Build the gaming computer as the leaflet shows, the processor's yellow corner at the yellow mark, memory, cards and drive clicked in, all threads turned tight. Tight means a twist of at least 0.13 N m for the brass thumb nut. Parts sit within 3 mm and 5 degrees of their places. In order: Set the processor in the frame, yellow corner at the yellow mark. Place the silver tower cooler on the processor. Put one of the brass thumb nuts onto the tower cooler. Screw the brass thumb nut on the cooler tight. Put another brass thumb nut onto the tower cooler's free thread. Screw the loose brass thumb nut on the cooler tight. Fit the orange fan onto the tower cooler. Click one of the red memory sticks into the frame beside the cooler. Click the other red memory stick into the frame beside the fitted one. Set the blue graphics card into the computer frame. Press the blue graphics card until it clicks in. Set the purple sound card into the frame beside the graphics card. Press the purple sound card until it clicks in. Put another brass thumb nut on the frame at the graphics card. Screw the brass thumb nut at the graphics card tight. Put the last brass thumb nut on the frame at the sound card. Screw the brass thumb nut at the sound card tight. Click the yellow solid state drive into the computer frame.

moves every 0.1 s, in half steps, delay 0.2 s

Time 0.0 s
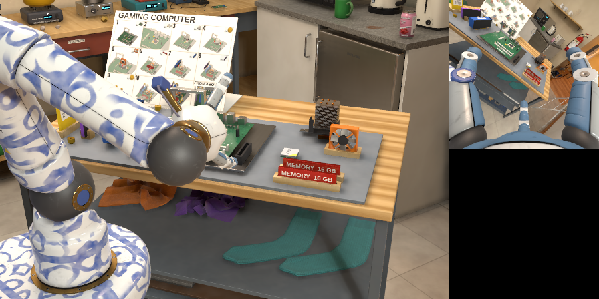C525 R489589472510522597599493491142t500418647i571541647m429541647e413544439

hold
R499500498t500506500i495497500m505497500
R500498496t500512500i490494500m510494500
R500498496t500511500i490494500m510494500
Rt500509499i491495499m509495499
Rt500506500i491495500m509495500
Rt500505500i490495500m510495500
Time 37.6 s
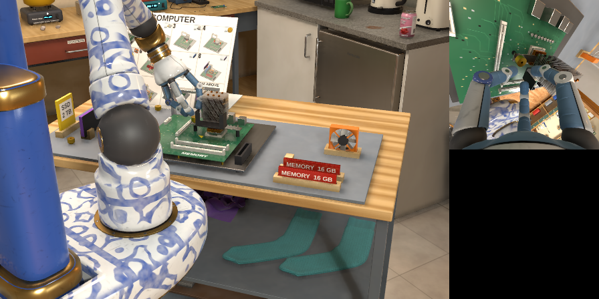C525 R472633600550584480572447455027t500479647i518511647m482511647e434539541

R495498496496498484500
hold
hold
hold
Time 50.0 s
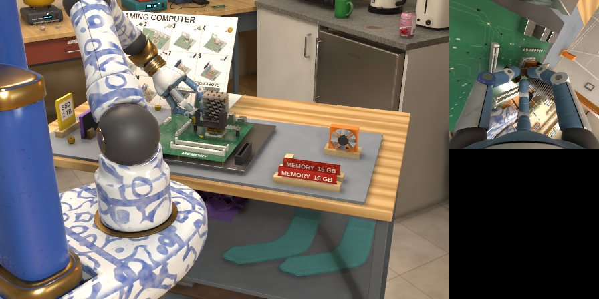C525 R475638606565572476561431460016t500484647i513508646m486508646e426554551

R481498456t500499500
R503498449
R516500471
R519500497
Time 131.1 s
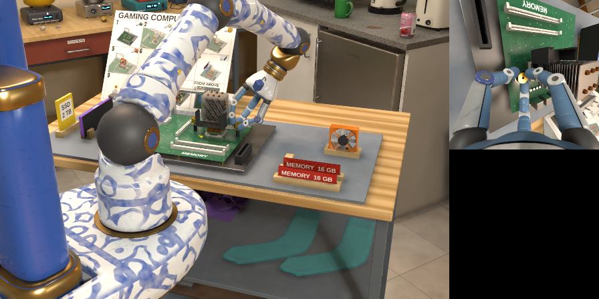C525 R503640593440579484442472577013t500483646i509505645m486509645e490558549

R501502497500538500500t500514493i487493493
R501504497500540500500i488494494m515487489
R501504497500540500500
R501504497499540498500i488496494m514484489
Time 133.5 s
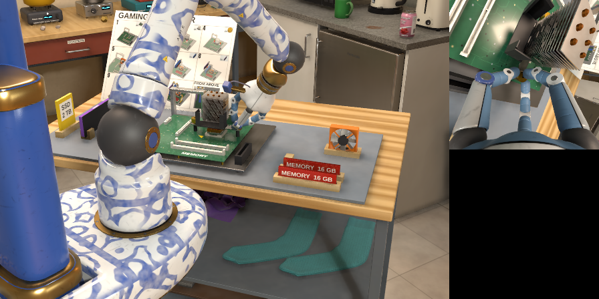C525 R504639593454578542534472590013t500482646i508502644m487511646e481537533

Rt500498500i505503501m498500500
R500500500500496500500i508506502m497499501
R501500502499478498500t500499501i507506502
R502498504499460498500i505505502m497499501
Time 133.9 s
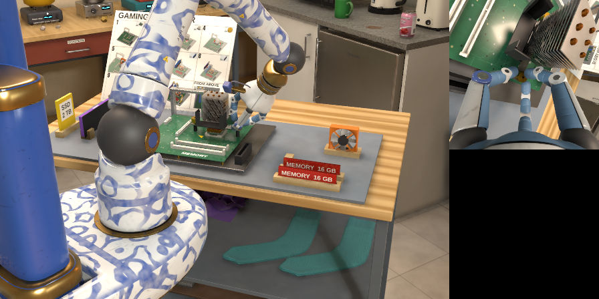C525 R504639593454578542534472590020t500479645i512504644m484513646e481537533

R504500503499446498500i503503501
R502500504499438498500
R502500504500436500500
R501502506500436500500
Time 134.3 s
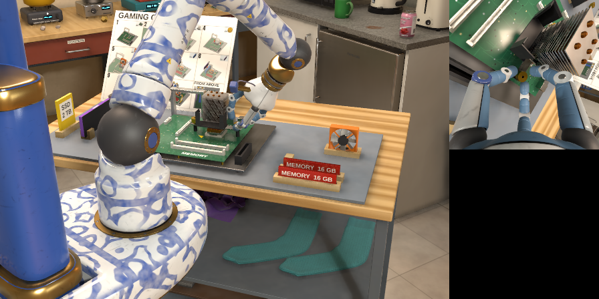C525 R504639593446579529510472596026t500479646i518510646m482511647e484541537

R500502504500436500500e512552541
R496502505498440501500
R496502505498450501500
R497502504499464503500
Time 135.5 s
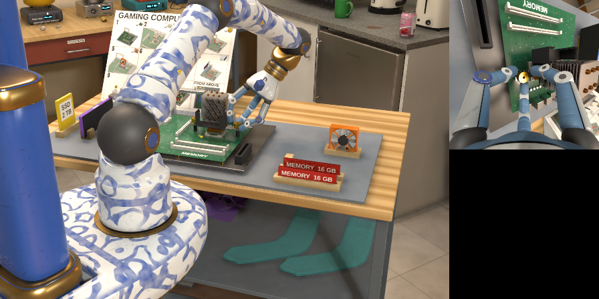C525 R503640594440579484442472577023t500480647i517510647m483510647e490558549

Rt500501499i495497499m500500499
Rt500500499i495497500
Ri495497500
Rt500502499i499500499m501499499
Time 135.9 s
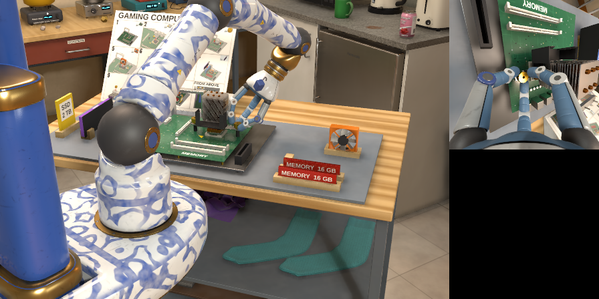C525 R503640594440579484442472577018t500482647i512507647m484510647e490558549

R500502500t500507497i493496495m508495496
Rt500512495i487493492m514491493
Rt500512495i486492492m514491493
R500500500t500513494i485492491m515490492
Rt500515493i484491490m517489490
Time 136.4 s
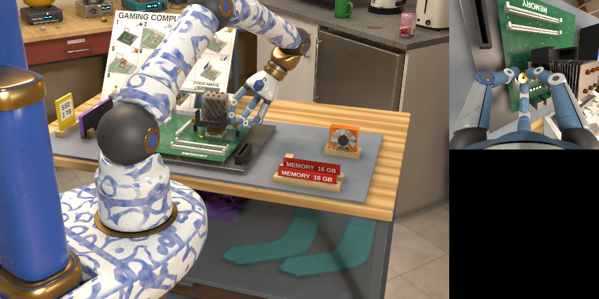C525 R503640594440578484442472577014t500483646i510505646m486509646e490558549

Rt500516492i484491489m518488489
Ri487493492m518487488
R500502500502504499500
R499502498501518497500
R499504498499532498500
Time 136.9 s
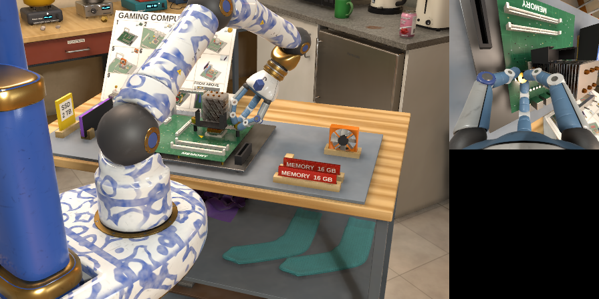C525 R503640594440578484442472577011t500484646i506503643m486509646e490558549

R501504497500538500500
R498504496500540500500i488495494m518486488
R498504496500540500500
R496504497500540500500t500516492i486496493m515485489
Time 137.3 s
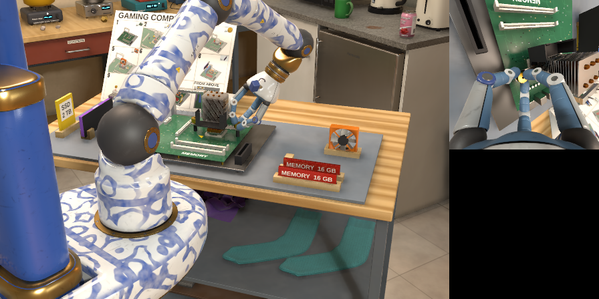C525 R503640594438579495457472586011t500484646i507503644m487509646e489554546

R496504497500540500500e484470483
R495504498499542498500m513483489
R493504499499540498500
R493506499500542500500
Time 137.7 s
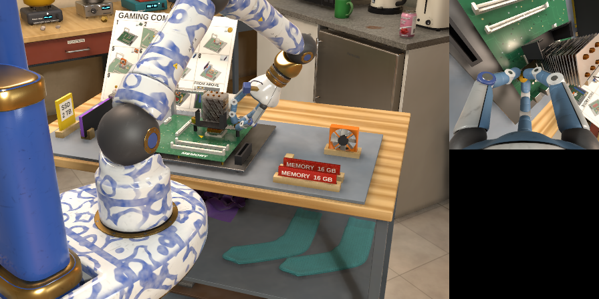C525 R504640593440579513484471594010t500485646i508502644m489510645e488547542

R494506501500542500500t500515492i485497492m512481488
R496506500500540500500i485498493m512480488
R497506499500540500500i488501495m512479488
R499506498498538501500
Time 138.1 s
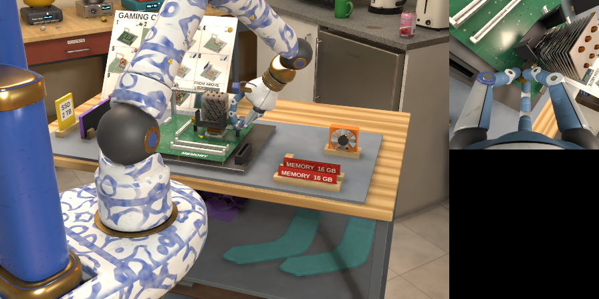C525 R503639593447579532515472595009t500485646i506500642m488511646e483539536

R499506498497524499500t500515492i488503496m512478487
R500506500i489504497m512477487
hold
Rt500515492i489505497m512476486
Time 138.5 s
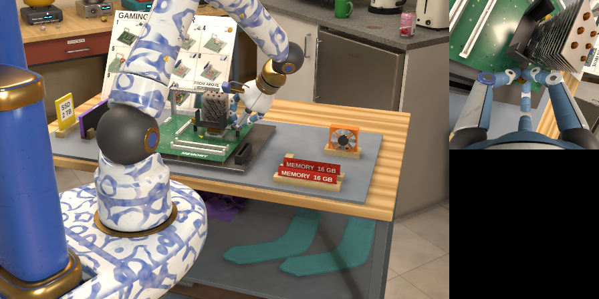C525 R503639593454579541533472590009t500485645i506500642m488511646e481536533

Rt500511495i493502499m512486491
R502502499501502502500t500503499i498501500m503495498
R504498498t500499500i501500500m499500500
Rt500499500i501501500m498500500
Rt500498500i502501500m498500500
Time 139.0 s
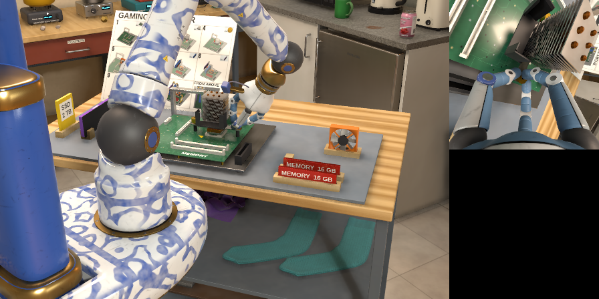C525 R503639593454578542534472590010t500485646i507500643m488512646e481536533

Ri502502500m498500500
Rt500497500i503502500m496501500
Rm497501500
R504490495i505504501m498500500
R515472485t500499500i507506502m498498500
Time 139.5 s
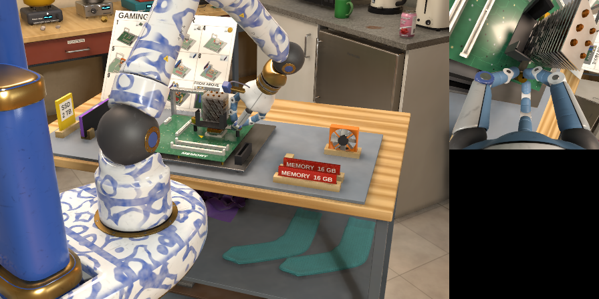C525 R504639593454578542535472590017t500481646i510502643m484514646e482536533

R518454482t500499500i507507503
R511444487m498498500
R504450495e483486484
R501472497t500499501i501502501
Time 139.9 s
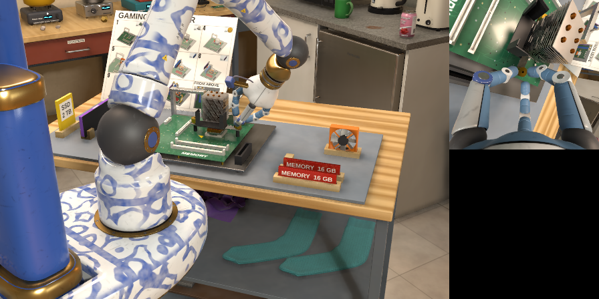C525 R506632591454578542535472589025t500479646i517508645m482512646e480533528

R498492501
Ri501501500
hold
R508498498499502498500t500495500i505503500m496502500
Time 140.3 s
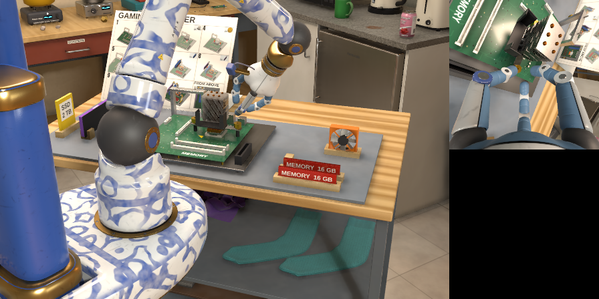C525 R506627590454578542535472590027t500478647i518511646m481511646e478532527

R523496492497502495500t500490499i509505500m491505500
R544492484496504488500t500485499i513508500m487507500
R568488475492506481500t500483500i515509500m485509500
R591484471491506475500t500483500i516509500m484509500
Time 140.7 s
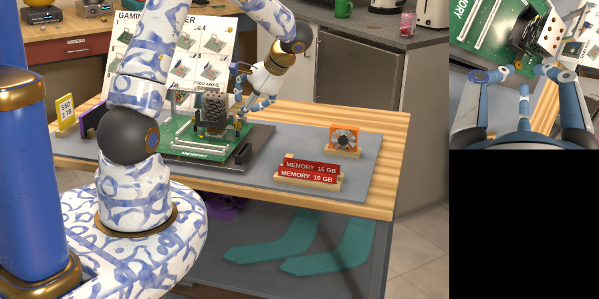C525 R510627589457580542535472590041t500471646i524514646m476514646e479532527

R602482467490508472500t500483500i516509500m484509500
R604482466490510469500t500487500i513507500m487507500
R605480463490510469500
R608480464490508469500e510506506
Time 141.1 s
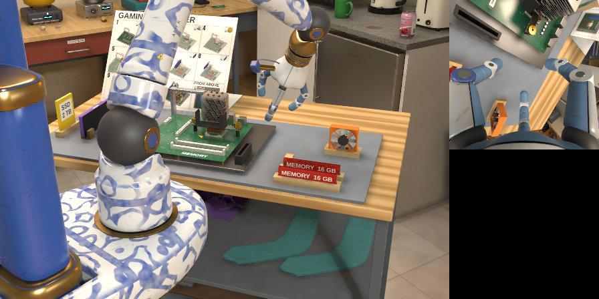C525 R532623582477590538534471589089t500447646i545526647m455526647e481531526

R608482464490508469500i501501500e510510511
R602494467491510471500
R592516468492508472500
R569536477495506478500
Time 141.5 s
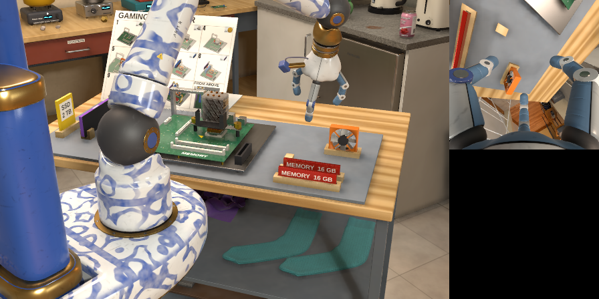C525 R553620575497594533534470589096t500444647i548528647m452528647e483533527

R537552489497504486500
R513548495
R502526499
R500506500
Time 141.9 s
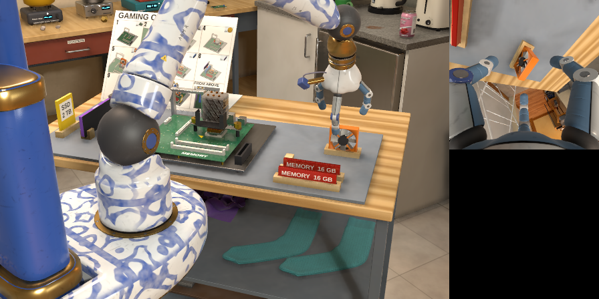C525 R565628571510595530533468589096t500444647i548528647m452528647e487537529

hold
hold
R505514502500498500500
R511528503
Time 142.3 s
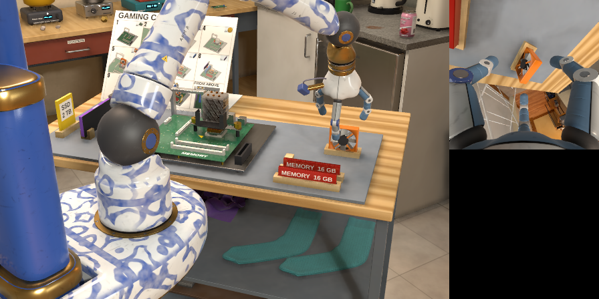C525 R565630571510595530533468589096t500444647i548528647m452528647e488537530

R513538504500498500500
R508540503
R503536501
R500530500
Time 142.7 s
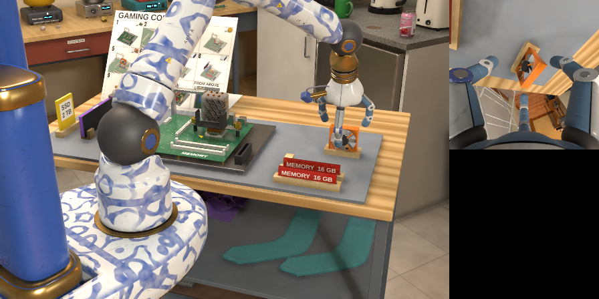C525 R568637572510595530532468589096t500444647i548528647m452528647e492541532

R500518500
hold
hold
hold
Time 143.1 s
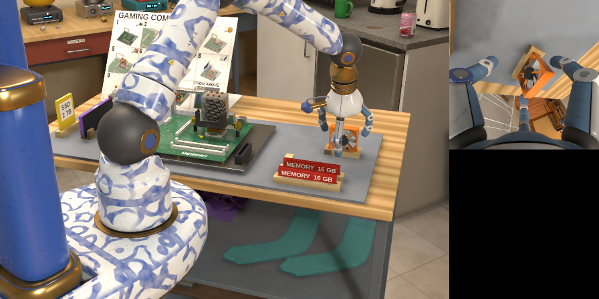C525 R568641572510595530532468589096t500444647i548528647m452528647e493542532

hold
Ri491494500m510495500
Rm509495500
Ri491495500m509495500
Ri492496501m507496501
Rm507496501
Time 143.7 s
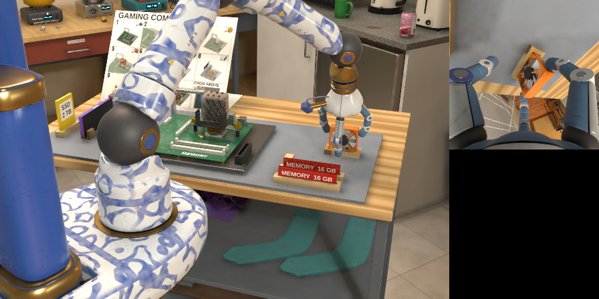C525 R568641572510595530532468589085t500444647i542523647m458524647e493542532

Rm507497500
Rm507498500
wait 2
R499480498e490496503
R499454498
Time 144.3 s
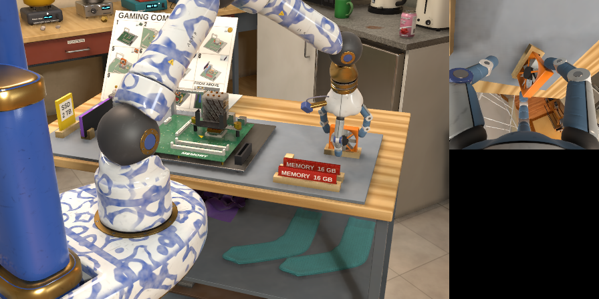C525 R568641572510595530532468589084t500444647i541522648m459522648e493542532

R500420500
R500398500
R496386500
R483386502
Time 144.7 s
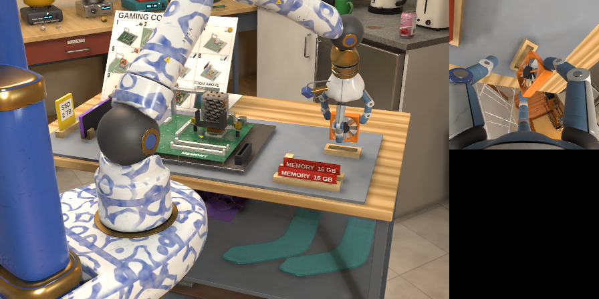C525 R568626572510595530532468589083t500444647i541521648m459522648e489538530

R456398507
R427420511
R402452515e423456466
R387478516
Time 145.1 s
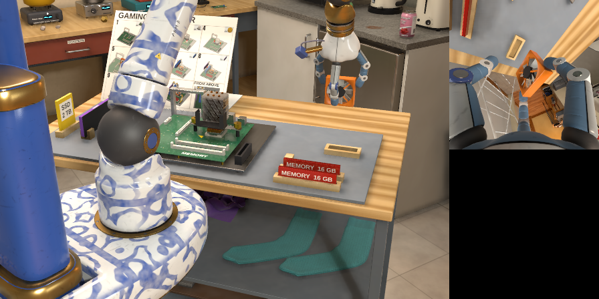C525 R559605573510595530532468589083t500444647i541521648m459522648e479529523

R380494517
R380500517
R380502517
R381500519
